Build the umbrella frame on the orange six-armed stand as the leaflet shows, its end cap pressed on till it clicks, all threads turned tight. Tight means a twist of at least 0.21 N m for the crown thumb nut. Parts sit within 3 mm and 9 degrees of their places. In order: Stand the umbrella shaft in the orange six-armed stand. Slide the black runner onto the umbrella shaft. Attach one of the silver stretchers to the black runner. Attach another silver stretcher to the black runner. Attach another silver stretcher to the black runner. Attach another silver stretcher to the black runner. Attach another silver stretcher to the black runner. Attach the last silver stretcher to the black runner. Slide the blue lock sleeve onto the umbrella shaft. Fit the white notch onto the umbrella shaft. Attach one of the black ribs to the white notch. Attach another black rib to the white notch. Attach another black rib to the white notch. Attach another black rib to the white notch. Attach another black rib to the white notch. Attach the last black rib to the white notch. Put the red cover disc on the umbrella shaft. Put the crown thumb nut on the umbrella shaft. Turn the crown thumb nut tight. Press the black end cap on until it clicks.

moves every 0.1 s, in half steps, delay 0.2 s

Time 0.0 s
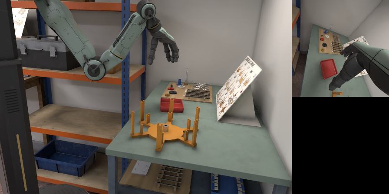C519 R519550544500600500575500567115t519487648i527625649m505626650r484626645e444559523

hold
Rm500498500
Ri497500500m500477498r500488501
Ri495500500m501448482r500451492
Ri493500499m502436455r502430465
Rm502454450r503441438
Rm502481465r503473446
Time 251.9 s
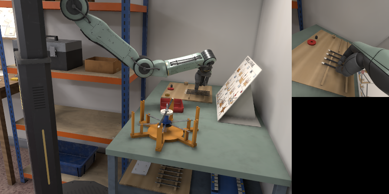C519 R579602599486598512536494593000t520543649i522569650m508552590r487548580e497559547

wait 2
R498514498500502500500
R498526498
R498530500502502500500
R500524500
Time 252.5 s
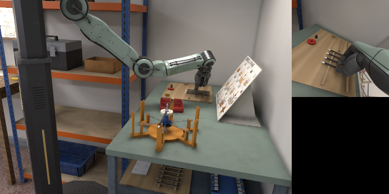C519 R579605599486598512537494593000t520543649i522569650m508552590r487548580e496560546

R498514500
hold
hold
hold
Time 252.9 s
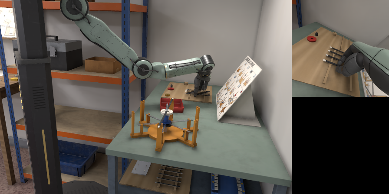C519 R578608599486598513537493592000t520543649i522569650m508552590r487548580e495561546

hold
Rt500504500i500498500
Rt500505500i500496500
Rt500505500
Rt500503499i500498499
Rt501507497i501493497m500500497r500500497
Rt501512495i502488495m500500496r500500496
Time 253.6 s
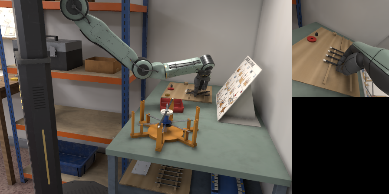C519 R578608599486598513537493592000t519545649i522568651m508552590r487548580e495561546

hold
Rt501512496m500500496r500500496
Rm500500496
Rm500500496r500500497
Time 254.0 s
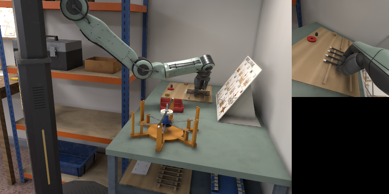C519 R578608599486598513537493592000t519546648i522567650m508552586r487548576e495561546

R500496500m500500496r500501497
R500492500
R500484500m500500496r500501497
R500478500
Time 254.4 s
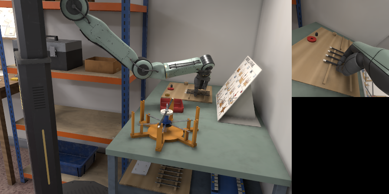C519 R578608599486598513537493592000t519546648i522567650m508553580r487549572e495561546

R500474500t502512496m500501497r500501497
R500472500
R500476500
R500484500r499501499
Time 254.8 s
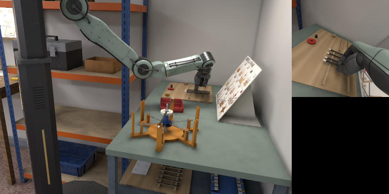C519 R579603599486598513538493592000t519546648i522567650m508553577r487550568e496561546

R500490500
hold
hold
hold
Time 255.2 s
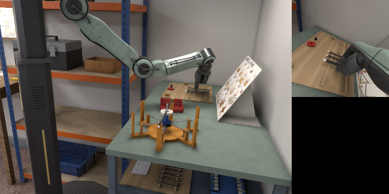C519 R579599599486598513537493592000t519546648i522567650m508554576r486551567e496560546

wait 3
R500498500
R500490500e500488500
R500478500e500476500
R500468500e500466500
R498460500e500462500
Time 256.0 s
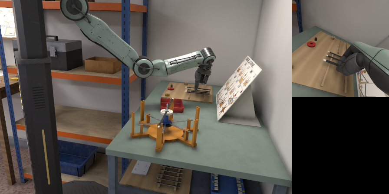C519 R579599599486598513537493592000t519546648i522567650m508554576r486551567e496559546

R500452500e500458500
R500452500e502458500
R500452500e502458500
R500456500e500458500
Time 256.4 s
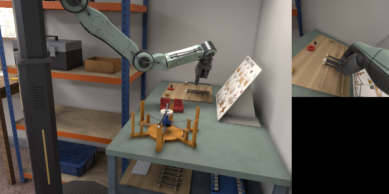C519 R579588599486598513538493592000t519546648i522567650m508554576r486551567e496549546

R500458500e500458500
R500460500e500460500
R500462500e500462500
R500464500e500462500
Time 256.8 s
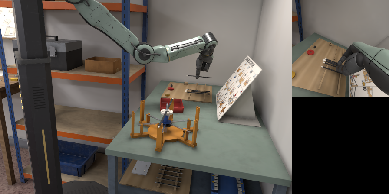C519 R579580599486598513538493592000t519546648i522567650m508554576r486551567e497542546

R498462500e500460500
R498458500e500458500
R500458500e500458500
R500460500e500460500
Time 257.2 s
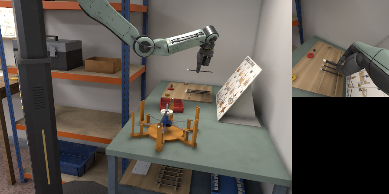C519 R579570599486598513537493592000t519546648i522567650m508554576r486551567e496530546

R500460500e500460500
R500460500e500460500
R500460500t503512496m500500499e500460500
R500460500e500460500
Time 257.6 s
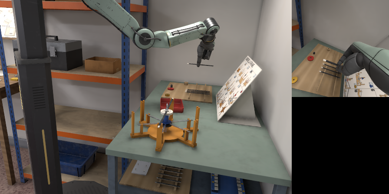C519 R579561599486598513537493592000t519546648i522567650m508554576r486551567e496521546

R500460500e500460500
R500466500e500462500
R500476500e498464500
R500488500e498480500
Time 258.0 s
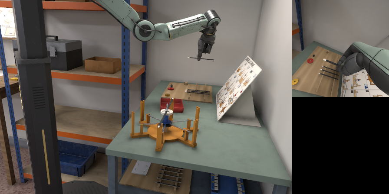C519 R579553599486598513537493592000t520546648i522567650m508554576r486551567e496515546

hold
hold
R500498500
hold
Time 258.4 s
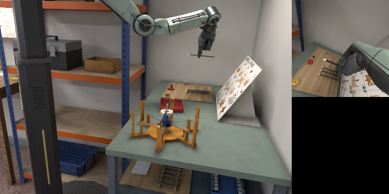C519 R579550599486598513537493592000t520546648i522567650m508554576r486551567e496510546

hold
R494498490500510500500
R491496476500522500500
R487498460500532500500
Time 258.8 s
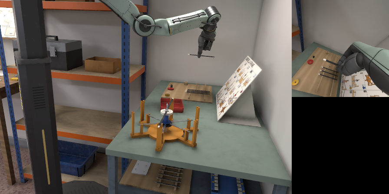C519 R578550599486598513538493592000t520546648i522567650m508554576r486551567e496510546

R486502446500542502500
R484508431500548502500
R484510421502550502500
R487514412502550502500
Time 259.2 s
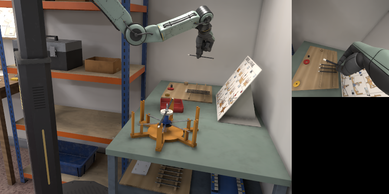C519 R576550589490598517563493578000t520546648i522567650m508554576r486551567e487520542

R489516406500550502500
R489516398500552500500
R491516390500552500500
R492516386500550502500
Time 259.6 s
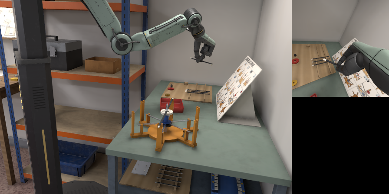C519 R572553566498598522590492543000t520546648i522567650m508554576r486551567e469533534

R492516382498550502500
R492516378498552500500
R492516380498552500500
R492512384498550500500
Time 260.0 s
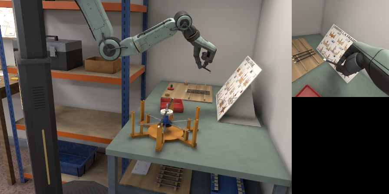C519 R570556539506597522600492504000t520546648i522567650m508554576r486551567e458538529

R490510386498550500500
R489508392498552502500
R487506400498552502500
R485504407496552502500
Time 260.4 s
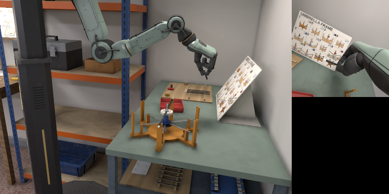C519 R568558517513597519595493471000t520546648i522567650m508554576r486551567e453539527

R485504415496552502500
R482502423496552502500
R482502429498552502500
R482500435498552502500
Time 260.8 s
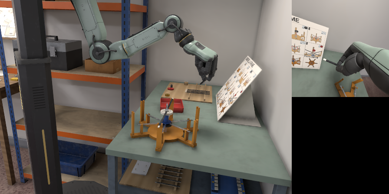C519 R565559497519597512576493436000t520546648i522567650m508554576r486551567e451540525

R480500441496552502500
R480500447496552502500
R479500453498552504500
R479500457500552504500
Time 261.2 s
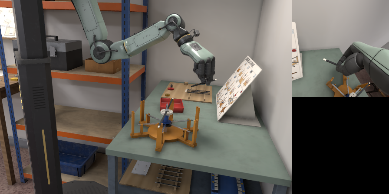C519 R559559481522598502541493409000t520546648i522567650m508554576r486551567e453539525

R477502461500552504500
R477504463498552504500
R477506467498550504500
R477506471500550502500
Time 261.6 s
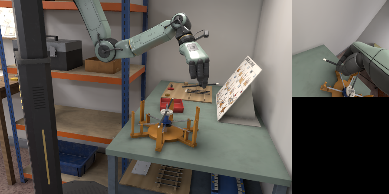C519 R554559472520598495507494400000t520546648i522567650m508554576r486551567e458537524

R475510473500552502500
R475514475500552504500
R475518479500552504500
R475524481500550504500
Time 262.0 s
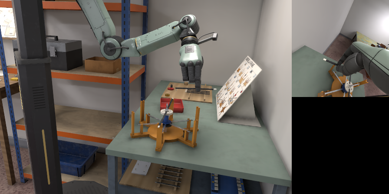C519 R548561466516598488468494405000t520546648i522567650m508554576r486551567e464534523

R475530483502548504500
R476540487502544502500
R480548489500538500500
R484556494500528502500
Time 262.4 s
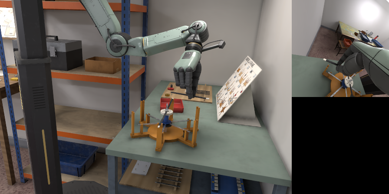C519 R542569461509598483432493427000t520546648i522567650m508554576r486551567e473529519

R490560498502518502500
R496552500502508500500
R498538500
R498518500
